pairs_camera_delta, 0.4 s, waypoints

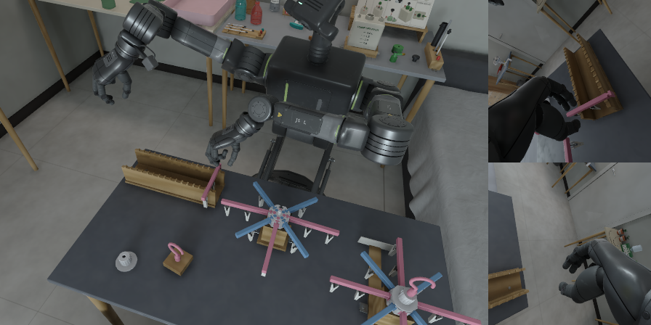R -348 -181 855, -13 50 86, -88 33 -33, 23, tips 15 28 125, 24 66 126, 6 66 125, -10 40 66, -22 39 60. L -62 -3 942, -6 81 58, 99 11 -5, 23, tips 15 -28 124, 24 -66 125, 6 -66 125, -10 -40 66, -21 -39 59. Base. Camera 861, 6 -68 -73

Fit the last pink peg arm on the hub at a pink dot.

R: position x=+0 y=+0 z=+0 grip=+1 thumb thumb_x=+0 thumb_y=+0 thumb_z=+0 index index_x=+0 index_y=+0 index_z=+0 middle middle_x=+0 middle_y=+0 middle_z=+0 ring ring_x=+0 ring_y=+1 ring_z=-1 little little_x=+0 little_y=+0 little_z=+0 | L: position x=-30 y=+11 z=+42 rotation rx=+1.3 ry=+6.6 rz=+7.6 grip=+1 thumb thumb_x=+0 thumb_y=+0 thumb_z=+0 middle middle_x=+0 middle_y=+0 middle_z=+0 ring ring_x=+0 ring_y=+0 ring_z=+0 little little_x=+0 little_y=+0 little_z=+0 | base forward=+0 left=+0 turn_left=+0.0
